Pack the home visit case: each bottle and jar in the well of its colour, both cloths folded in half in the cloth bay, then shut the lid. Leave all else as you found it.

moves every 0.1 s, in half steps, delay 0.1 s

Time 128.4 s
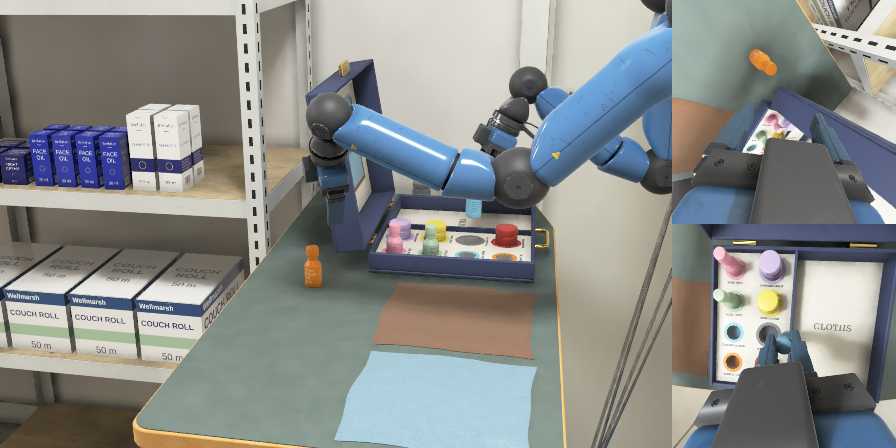C519 R570630675455589499497500600022e664620665 L497622625497583556481444581082e573596575

R492500455500490500500 L495520503478518523500
R492500455498490500500 L497522503480518523500
R493500457498490500500 L497520503480518523500
R493500457500490500500 L494518501480516523500
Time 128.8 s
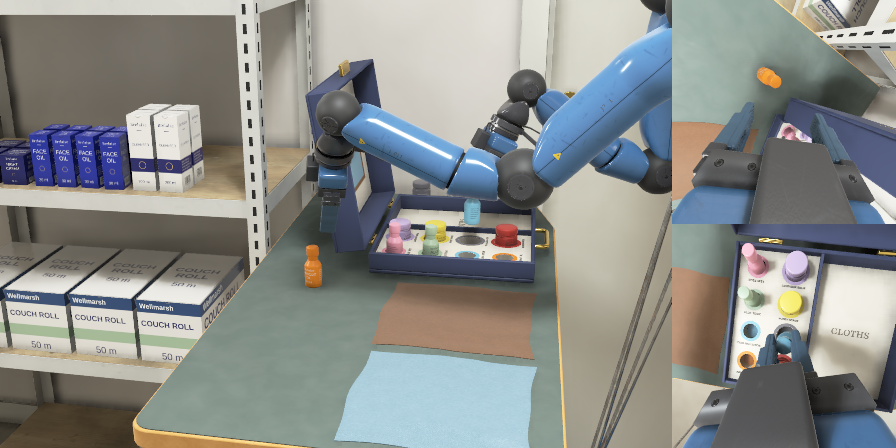C519 R568631664455589495489500599022e662620665 L496627626489589543503457590082e576597578

R491498457500490500500 L494518501482516522500
R491500459500492500500 L497518503482516522500
R492504463500492500500 L495516503482514520500
R495508466 L494514501484514520500
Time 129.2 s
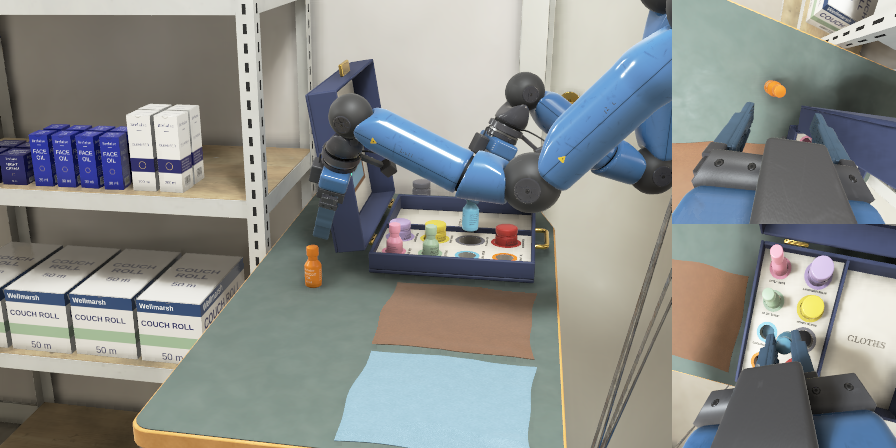C519 R566631655456589493482500598022e659620666 L495631626478592533521472594082e580600581

R496510470498496500500 L496514501485514517500
R495512475 L497514503485512516500
R495514478 L495510503487510515500
R496514482 L497510503490510512500
